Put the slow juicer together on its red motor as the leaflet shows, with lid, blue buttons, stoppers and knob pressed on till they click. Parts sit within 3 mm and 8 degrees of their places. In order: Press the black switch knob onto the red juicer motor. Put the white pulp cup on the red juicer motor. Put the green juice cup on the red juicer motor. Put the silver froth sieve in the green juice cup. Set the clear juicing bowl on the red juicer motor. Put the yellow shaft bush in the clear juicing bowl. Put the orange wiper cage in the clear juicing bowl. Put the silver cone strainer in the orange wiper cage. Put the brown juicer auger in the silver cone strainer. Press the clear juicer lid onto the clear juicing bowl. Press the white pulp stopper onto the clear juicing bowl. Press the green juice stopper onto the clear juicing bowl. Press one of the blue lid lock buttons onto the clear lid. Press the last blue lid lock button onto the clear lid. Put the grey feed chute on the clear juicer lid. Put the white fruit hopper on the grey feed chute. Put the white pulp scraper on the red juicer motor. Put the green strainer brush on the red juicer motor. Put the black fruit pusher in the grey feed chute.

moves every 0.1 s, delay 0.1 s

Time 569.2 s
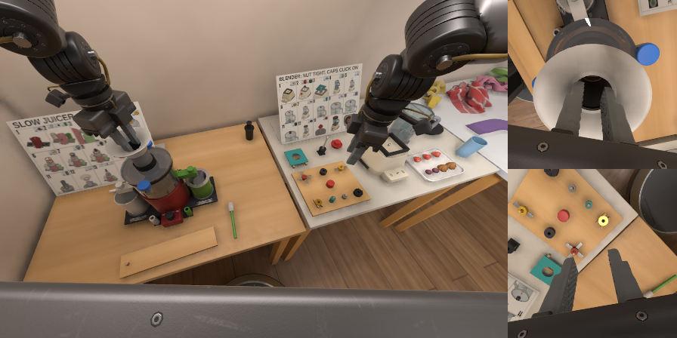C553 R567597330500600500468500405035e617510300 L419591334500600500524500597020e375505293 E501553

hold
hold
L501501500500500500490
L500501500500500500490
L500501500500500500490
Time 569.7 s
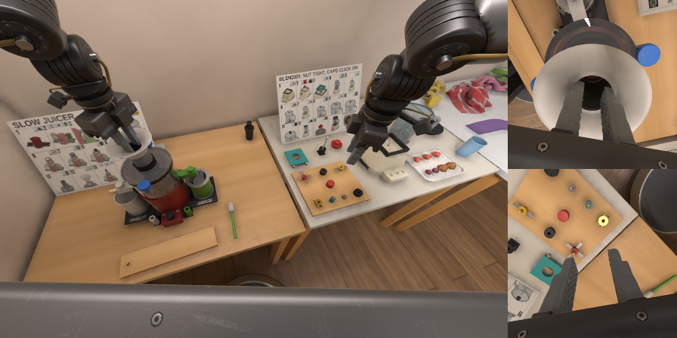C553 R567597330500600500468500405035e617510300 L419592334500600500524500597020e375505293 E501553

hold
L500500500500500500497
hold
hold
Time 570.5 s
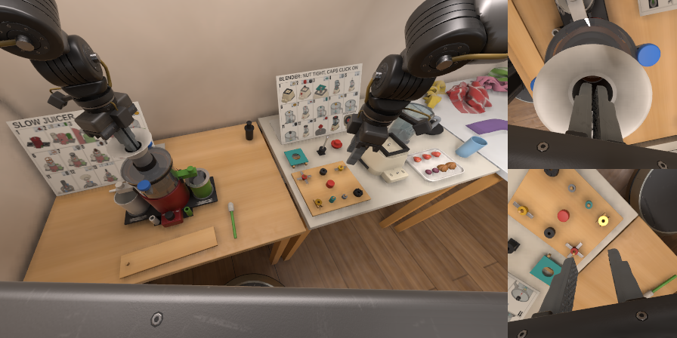C553 R567597330500600500468500405035e617510300 L418592334500600500524500597004e375506293 E501553

L496468501499507499500e502482488
L492466502500513499500
L490476502499517499532
L488486503499519498500
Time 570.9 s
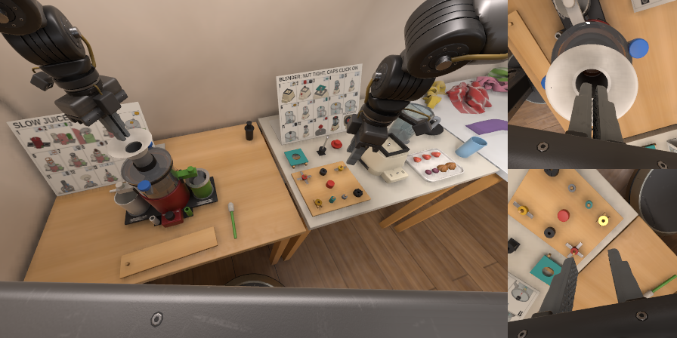C553 R567598330500600500468500405035e617510300 L416581334502600499539500592004e375500289 E501553

L487492504499519498500
L486496504499519499500
L487497503499520499500
L488498502499520499500
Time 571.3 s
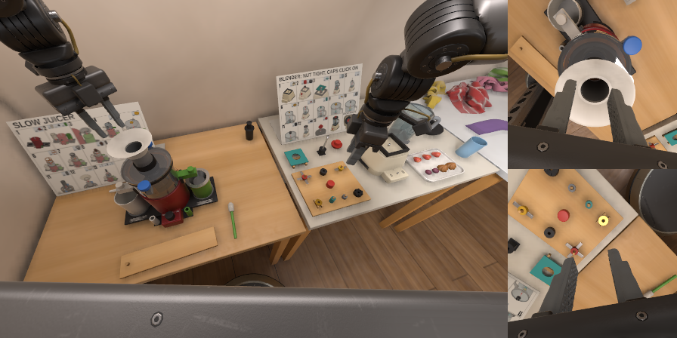C553 R567598330500600500468500405035e618510300 L411578336504600497563500578036e374500287 E501553

L488499503499519499500e501497498
L487500503499519499500
L487500503498519499500
L487501503498519499500
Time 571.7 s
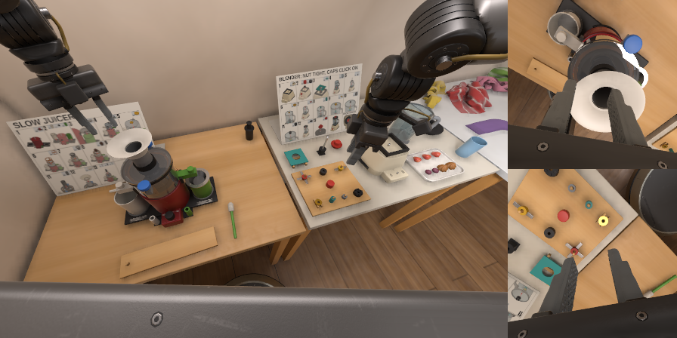C553 R567598330500600500468500405035e617510300 L405578337504600493582500558036e374499287 E501553

L488502503499519499500
L487503503499519499500
L487504503498519500500
L487506503498519500500
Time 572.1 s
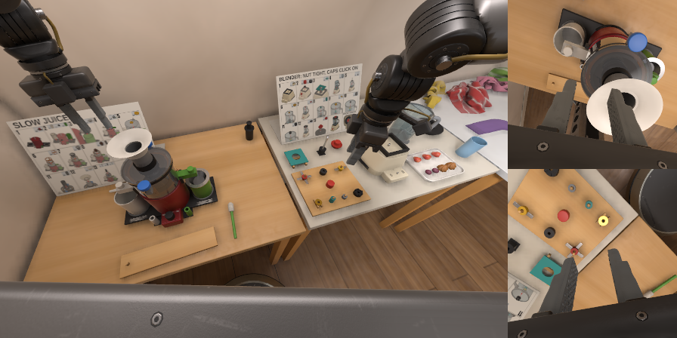C553 R567598330500600500468500405035e617510300 L400579338503599490594500533036e375499288 E501553

L487508503498520500500
L487510503498519499500
L487512502498519500500e505500505
L487515502499519500500
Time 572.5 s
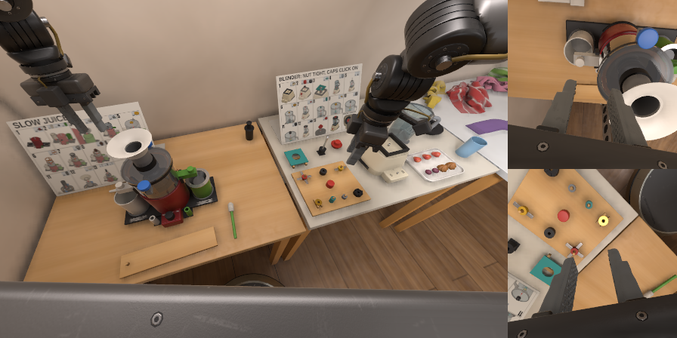C553 R567598330500600500468500405035e617510300 L395583339501599486600500506036e377500290 E501553

L486518503499520500500
L486523503498519500500
L486529503498519501500
L487535504499519501500
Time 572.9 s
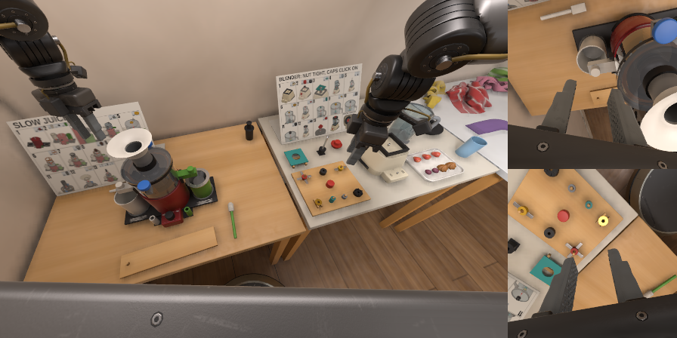C553 R567598330500600500468500405035e617510300 L389592341497599484598500479036e378503294 E501553

L486538503499519500500
L486539503498519500500e492528512
L486539503499519501500e491532512
L487540504499519501500e491534511
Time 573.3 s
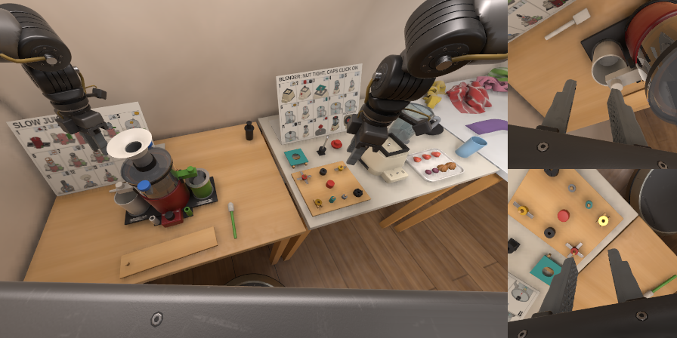C553 R567598330500600500468500405035e617510300 L383609342491598483588500453036e375514299 E501553

L486540504499519501500e493533510
L486539504499519501500e495531509
L486539503499519502500e494531506
L487540503499520502500e495532506
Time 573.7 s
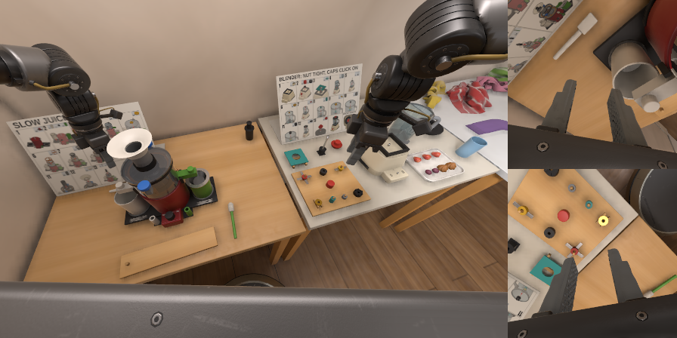C553 R567598330500600500468500405035e617510300 L377625344485598484572500431036e373527303 E501553

L487539504499519501500e496531505
L486540505499519501500e496533504
L486539504500519502500e495534502
L487537503500518502500e497529501
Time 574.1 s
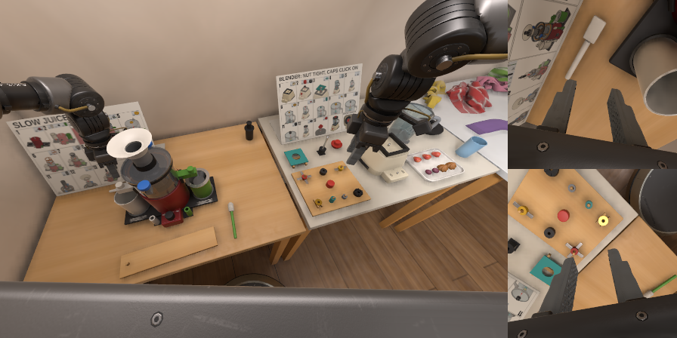C553 R567598330500600500468500405035e617510300 L372641345480597487550499414036e372541305 E501553

L488534503500517501500e497526500
L491528504500514501500e499521501
Re500498500 L493520503500510501500e499517499
L496514501500507501500e498515499
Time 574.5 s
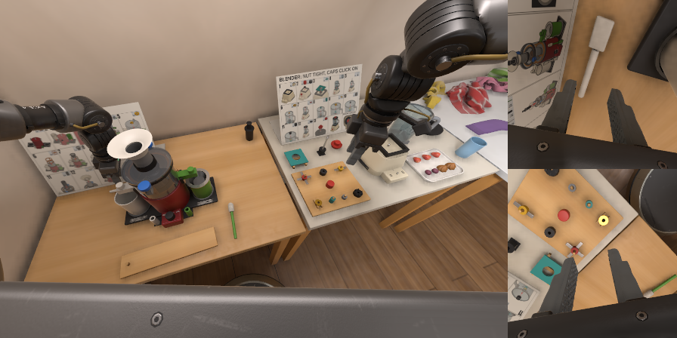C553 R567598330500600500468500405035e618510300 L368653347476597491532499405036e372550306 E501553

L497507501e497510498
L499504500501502500500
hold
L500499500
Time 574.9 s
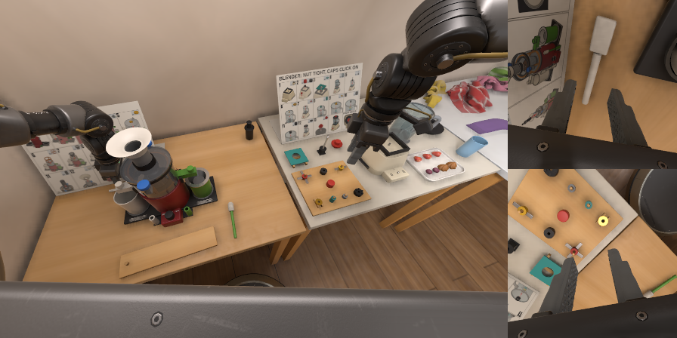C553 R567597330500600500468500405035e617510300 L367655347475597493528500404036e370552305 E501553

hold
hold
L500509500500499500500
L500518501500498500500
L500521500e504519503
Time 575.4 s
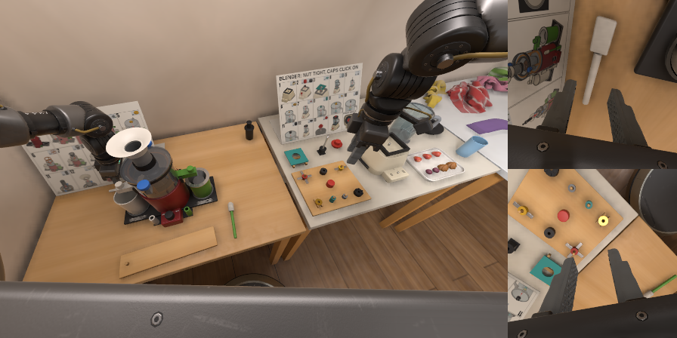C553 R567597330500600500468500405035e617510300 L367657347475597493529500404036e371554306 E501553

L500518501e503519502
L500515500
L501513500500500500464
L500508499
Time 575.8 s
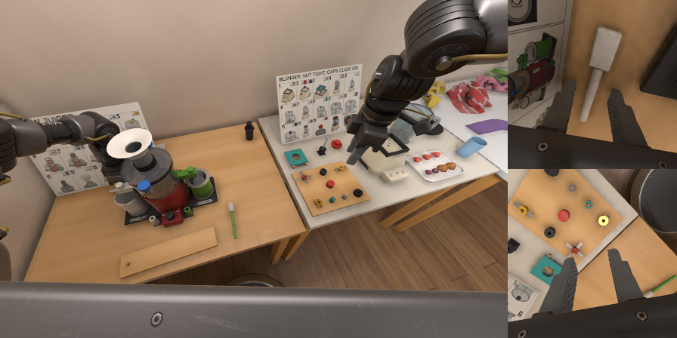C553 R567598330500600500468500405035e617510300 L367665347476597492530500405036e373561306 E501553

L500504499
hold
L500500500
hold
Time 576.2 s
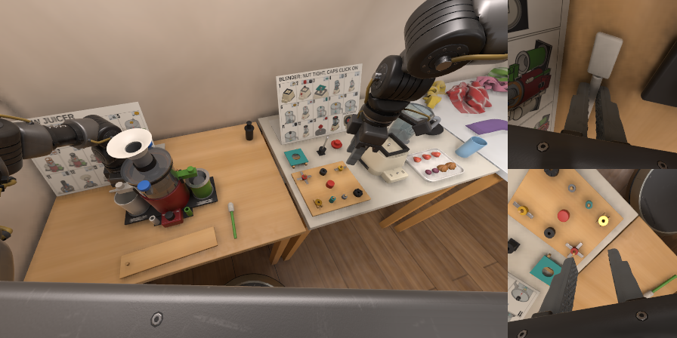C553 R567598330500600500468500405035e617510300 L367667347475597492530500405009e373562306 E501553

hold
L500483500
L500465500
L500451500
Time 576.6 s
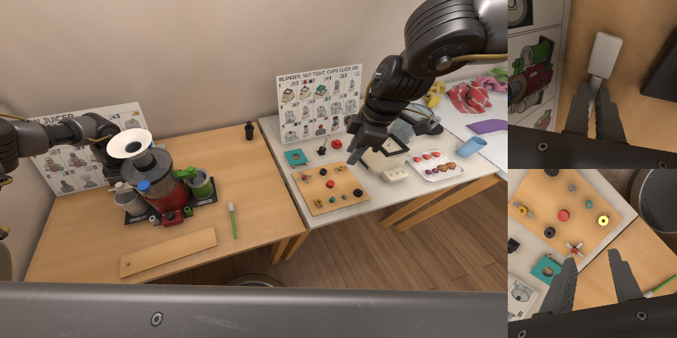C553 R567598330500600500468500405035e617510300 L367660347475597492530500405009e371557305 E501553

L500447499
L500444500
L500444500e496461493
L501444498e499455493
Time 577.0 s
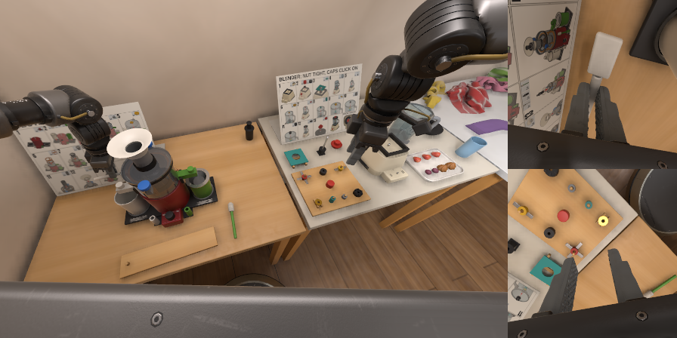C553 R567598330500600500468500405035e617510300 L367638347476597493530500405009e367544301 E501553

L503444494500498500500e499457491
L506447486500497499500e497458486
L509452476500495499500e494460480
L513461465500493498500e489466473
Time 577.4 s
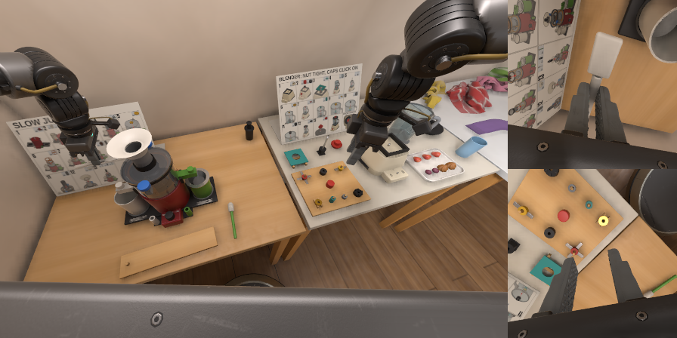C553 R567598330500600500468500405035e617510300 L369616342477597493534501406009e365526295 E501553

L516471457500492497500e485474468
L518481451500491496500e482483465
L520488448501490496500e480494465
L525492449501489496500e481499468
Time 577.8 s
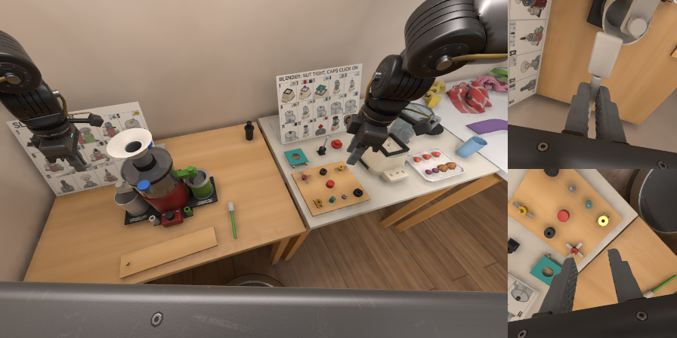C553 R567597330500600500468500405035e617510300 L376607323482598492545501411009e358519281 E501553

L530493453501488495500e486499474
L538492460502487495500e493495483
L545491468502487495500
L552491480502487496500
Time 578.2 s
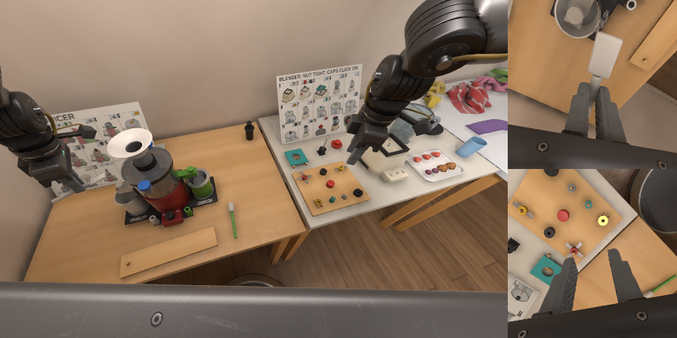C553 R567598330500600500468500405035e618510300 L391604307489599493560501420009e355517274 E501553

L556492492502487495500
L558493503502488495500e527478528
L557493510503489496500e531481532
L556493514503490496500
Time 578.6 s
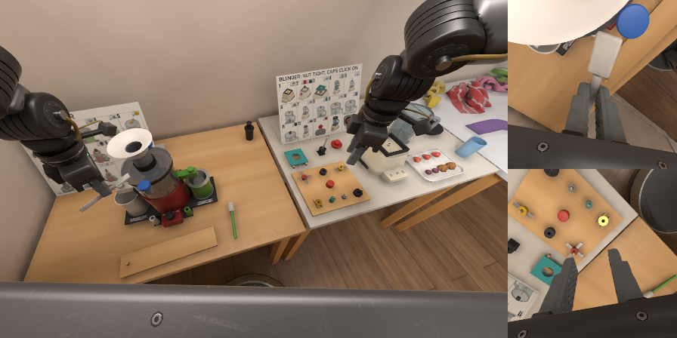C553 R567598330500600500468500405035e617510300 L413600306495600496572501431009e365509284 E501553

L554494514503490496500
L547495513502492497500
L539496511502493498500
L528497508502495498500
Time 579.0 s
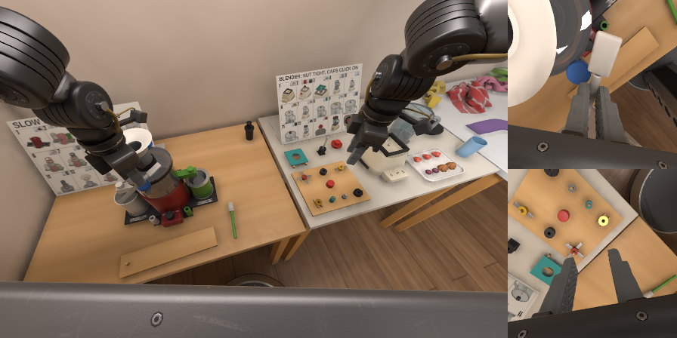C553 R567597330500600500468500405035e617510300 L432598311498600499580501440009e378504296 E501553

L518498505501497498500
L508499502
hold
hold
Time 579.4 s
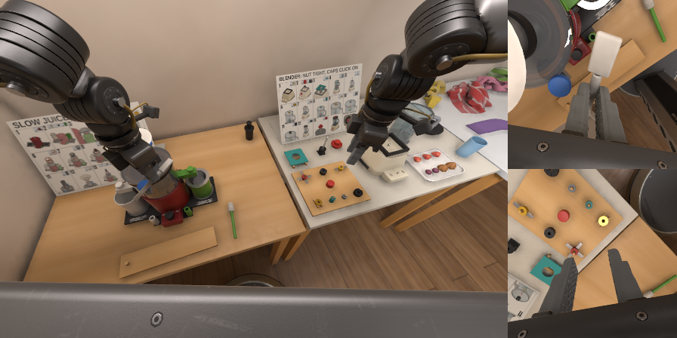C553 R567597330500600500468500405035e617510300 L436597313500600499581500442009e382504298 E501553

hold
L501500500
B500500502
B500500510
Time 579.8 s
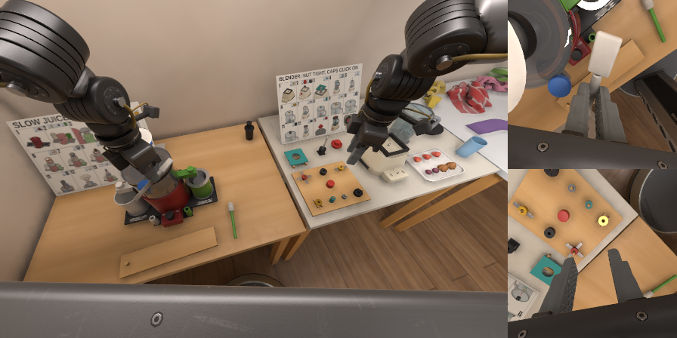C553 R567598330500600500468500405035e617510300 L437597313500600499581500442009e382504298 E501553

B500500523
R498500500 L498500499 B500500536
B500500547
R497499500 L497500499501499500500 B500500556
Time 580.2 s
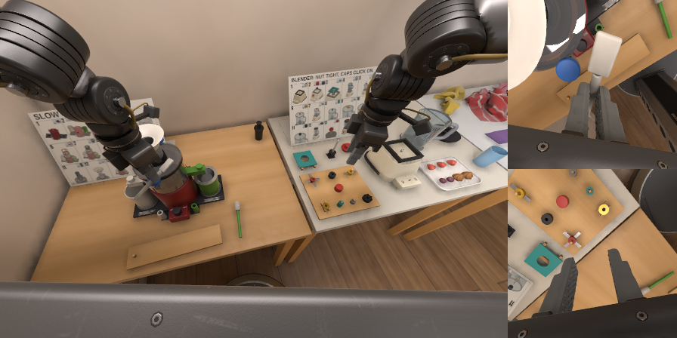C553 R567598330500600500468500405035e617510300 L436597312500600499581500442009e381504298 E501553

B500500564
B500500571
R500500500 B500500576
B500500579
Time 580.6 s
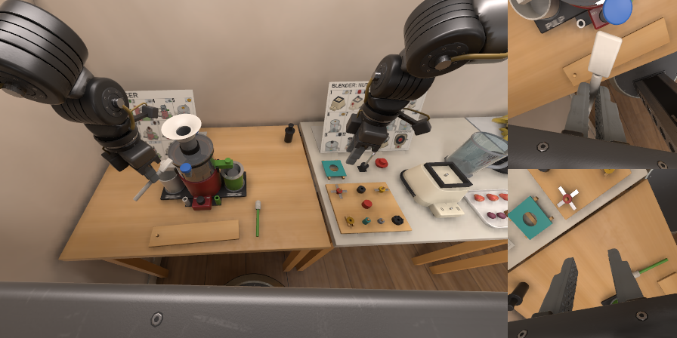C553 R566598330500600500468500405035e617510300 L436597312500600500582500443009e381504298 E501553

R499500500 B500500581
B500500579
L500500499 B500500577
B500500572
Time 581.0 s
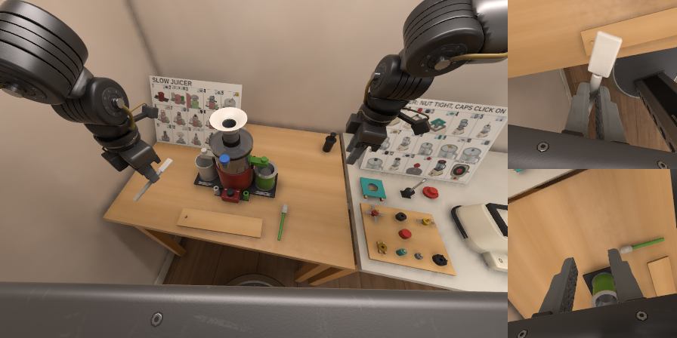C553 R566598330500600500468500405035e617510300 L436597312500600500582500443009e382504298 E501553

B500500565
B501500556
B501500547
R502500500 B500500538
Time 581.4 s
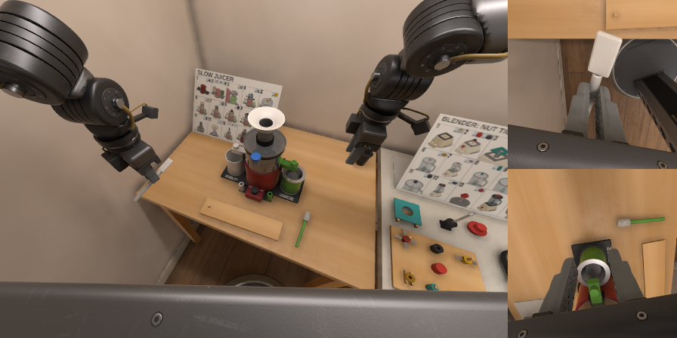C553 R566597330500600500468500405035e617510300 L436598312500600500582500443009e382504298 E501553

B500500526
L502499500 B500500513
R502500499 B495500508
B482500516
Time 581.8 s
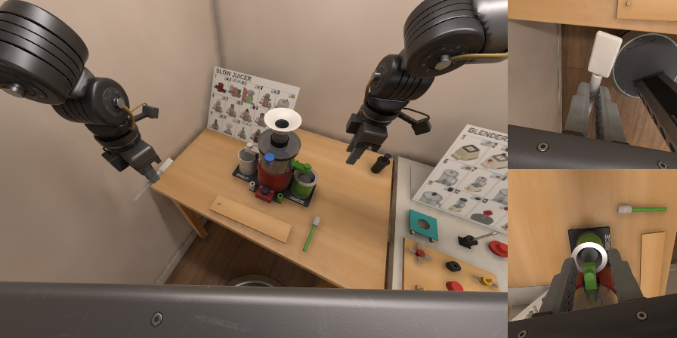C553 R567598330500600500468500405035e617510300 L437598312500600500582500443009e382503298 E501553

B466499530
B455498540
R495495492 L496498492501500499500 B453498541
B460499534
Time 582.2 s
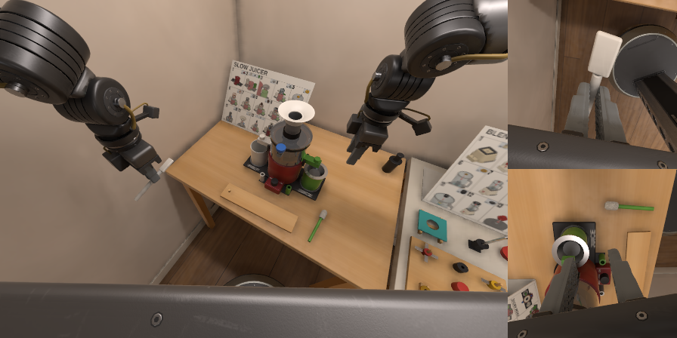C553 R567597330500600500468500405035e618510301 L437597313500600500582500443009e382504299 E501553

B475499521
R505505507
R505505508
hold
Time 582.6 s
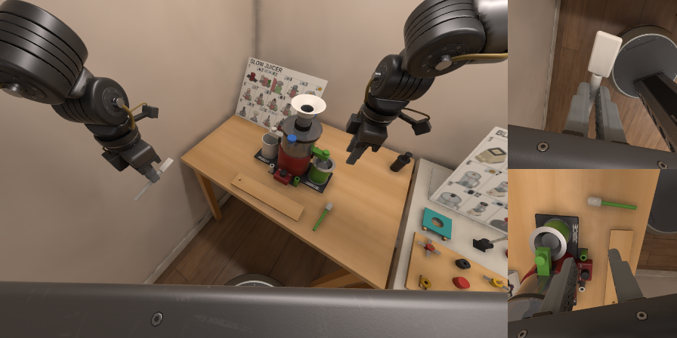C553 R567598330500600500468500405035e617510300 L436597312500600500582500443009e381504298 E501553

L499500499
hold
hold
hold
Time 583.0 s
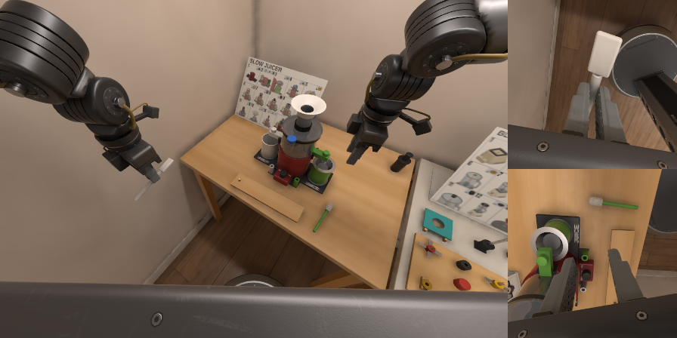C553 R567597330500600500468500405035e618510301 L437597313500600500582500443009e382504299 E501553

hold
hold
hold
L511505506505500497500
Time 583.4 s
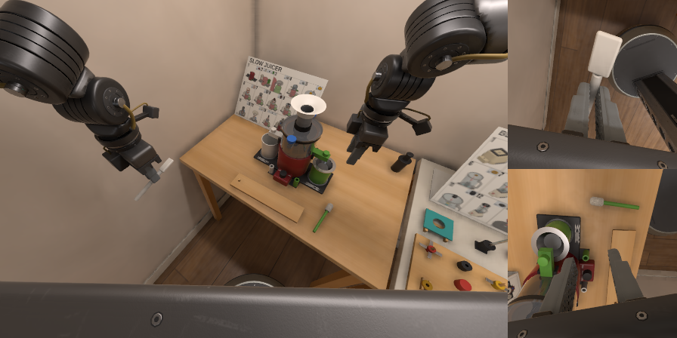C553 R567598330500600500468500405035e617510300 L436598312500600500582500443009e381504298 E501553

L524511515509500494500
L535517524512500491500
L540519528514500489500
L543520529516500489500e518521525
